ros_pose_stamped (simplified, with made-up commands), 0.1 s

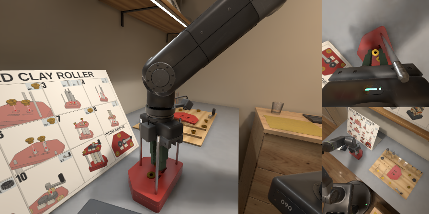R 494 -169 49, -1 0 -100, -49 87 0, 19. Base. Camera 561 150 291, -20 -94 -28, -98 19 4
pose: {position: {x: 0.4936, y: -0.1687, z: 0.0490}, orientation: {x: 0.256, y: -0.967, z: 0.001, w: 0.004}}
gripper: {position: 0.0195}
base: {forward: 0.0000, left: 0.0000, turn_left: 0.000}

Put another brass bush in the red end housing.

pose: {position: {x: 0.4930, y: -0.1692, z: 0.0459}, orientation: {x: 0.256, y: -0.967, z: 0.001, w: 0.004}}
gripper: {position: 0.0005}
base: {forward: 0.0000, left: 0.0001, turn_left: 0.000}
